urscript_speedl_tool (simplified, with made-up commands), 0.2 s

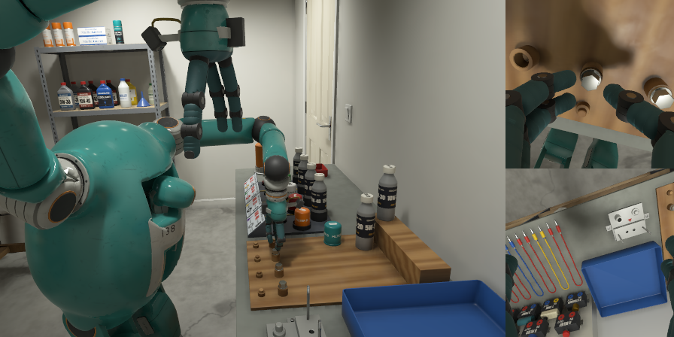R -54 79 432, 0 100 0, 22 0 98, 126, tips 0 -75 146, 12 74 147, -12 74 147. L 48 501 895, -2 100 9, 22 9 -97, 24, tips 0 21 145, 12 -20 147, -12 -20 147. Base. Camera 572, -1 29 96, 100 4 0

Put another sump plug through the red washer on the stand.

right: speedl(in_tool([0.000, 0.000, 0.000, 0.00, 0.00, 0.00]), a=5)
right: rq_move(0)
right: set_thumb([0.000, 0.000, 0.000])
right: set_index([0.000, 0.000, 0.000])
right: set_middle([0.000, 0.000, 0.000])
left: speedl(in_tool([-0.003, 0.006, 0.044, 0.00, 0.00, 0.00]), a=5)
left: rq_move(207)
left: set_thumb([0.000, 0.000, 0.000])
left: set_index([0.000, 0.000, 0.000])
left: set_middle([0.000, 0.000, 0.000])
set_base([0.000, 0.000, 0.00])
